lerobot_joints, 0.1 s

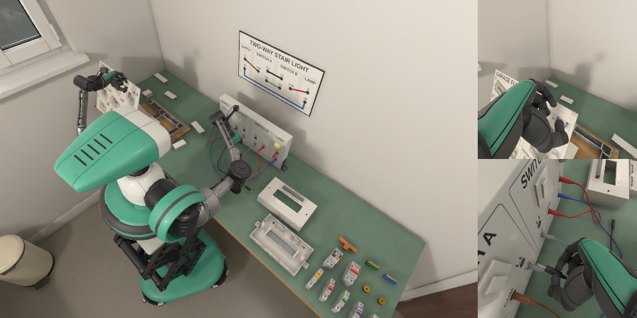R joints 79 2 -79 70 46 -102 167, 573 47 103, 44 32 -84, -4 -93 -37, 1, tips 18 34 107, 19 55 108, 7 45 63, -10 43 56, -22 42 51. L joints -25 44 87 132 71 -91 52, 292 525 344, 57 -25 -78, -56 -81 -16, 13, tips 17 -27 106, 17 -67 107, 7 -43 74, -10 -40 66, -22 -39 60. Torso joints 290. Base. Camera -100 -571 1146, 45 39 -80, 68 -73 2
{"right_j1.pos": 78.6, "right_j2.pos": 2.0, "right_j3.pos": -78.9, "right_j4.pos": 69.7, "right_j5.pos": 45.8, "right_j6.pos": -101.6, "right_j7.pos": 166.9, "right_grip.pos": 1, "right_thumb_x.pos": 18.5, "right_thumb_y.pos": 34.0, "right_thumb_z.pos": 106.8, "right_index_x.pos": 19.0, "right_index_y.pos": 55.2, "right_index_z.pos": 108.1, "right_middle_x.pos": 6.8, "right_middle_y.pos": 44.9, "right_middle_z.pos": 62.6, "right_ring_x.pos": -10.1, "right_ring_y.pos": 42.7, "right_ring_z.pos": 55.6, "right_little_x.pos": -21.7, "right_little_y.pos": 41.9, "right_little_z.pos": 50.6, "left_j1.pos": -24.9, "left_j2.pos": 44.0, "left_j3.pos": 87.0, "left_j4.pos": 132.2, "left_j5.pos": 70.8, "left_j6.pos": -90.7, "left_j7.pos": 52.3, "left_grip.pos": 14, "left_thumb_x.pos": 16.9, "left_thumb_y.pos": -27.1, "left_thumb_z.pos": 106.3, "left_index_x.pos": 17.2, "left_index_y.pos": -67.5, "left_index_z.pos": 107.4, "left_middle_x.pos": 6.7, "left_middle_y.pos": -43.2, "left_middle_z.pos": 73.9, "left_ring_x.pos": -10.1, "left_ring_y.pos": -40.3, "left_ring_z.pos": 66.3, "left_little_x.pos": -21.5, "left_little_y.pos": -38.6, "left_little_z.pos": 59.8, "t1.pos": 290.3, "forward.pos": 0.0, "left.pos": 0.0, "turn_left.pos": 0.0}

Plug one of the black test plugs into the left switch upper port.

{"right_j1.pos": 79.6, "right_j2.pos": 1.2, "right_j3.pos": -77.8, "right_j4.pos": 65.5, "right_j5.pos": 48.2, "right_j6.pos": -99.9, "right_j7.pos": 159.2, "right_grip.pos": 0, "right_thumb_x.pos": 19.1, "right_thumb_y.pos": 39.2, "right_thumb_z.pos": 104.6, "right_index_x.pos": 19.8, "right_index_y.pos": 49.5, "right_index_z.pos": 104.6, "right_middle_x.pos": 6.8, "right_middle_y.pos": 44.9, "right_middle_z.pos": 62.6, "right_ring_x.pos": -10.3, "right_ring_y.pos": 43.0, "right_ring_z.pos": 55.3, "right_little_x.pos": -21.3, "right_little_y.pos": 41.9, "right_little_z.pos": 50.6, "left_j1.pos": -24.9, "left_j2.pos": 44.0, "left_j3.pos": 87.0, "left_j4.pos": 132.1, "left_j5.pos": 70.8, "left_j6.pos": -90.7, "left_j7.pos": 52.3, "left_grip.pos": 14, "left_thumb_x.pos": 16.9, "left_thumb_y.pos": -26.9, "left_thumb_z.pos": 105.8, "left_index_x.pos": 17.4, "left_index_y.pos": -67.9, "left_index_z.pos": 107.1, "left_middle_x.pos": 6.7, "left_middle_y.pos": -43.2, "left_middle_z.pos": 74.0, "left_ring_x.pos": -10.2, "left_ring_y.pos": -40.3, "left_ring_z.pos": 65.6, "left_little_x.pos": -21.3, "left_little_y.pos": -38.6, "left_little_z.pos": 59.8, "t1.pos": 290.3, "forward.pos": 0.1, "left.pos": -0.1, "turn_left.pos": 0.0}
